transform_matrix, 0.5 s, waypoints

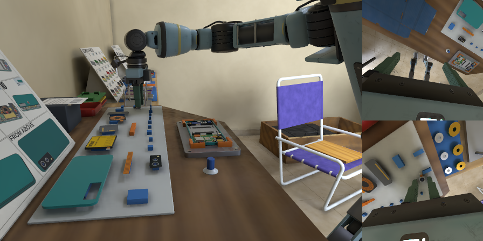R 502 -610 23, -1 0 -100, -46 -89 0, 24. L 500 73 284, 0 0 -100, 0 -100 0, 110. Base. Camera 669 261 226, -33 -90 -30, -94 35 -1
right matrix: 0.888 -0.459 -0.006 0.502 -0.459 -0.888 0.004 -0.610 -0.007 -0.001 -1.000 0.023; gripper: 0.024
left matrix: 1.000 0.000 0.000 0.500 0.000 -1.000 0.000 0.073 0.000 0.000 -1.000 0.284; gripper: 0.110
base: 0.000 0.000 0.000

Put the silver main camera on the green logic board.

right matrix: 0.888 -0.459 -0.005 0.503 -0.459 -0.888 0.004 -0.610 -0.007 -0.001 -1.000 0.014
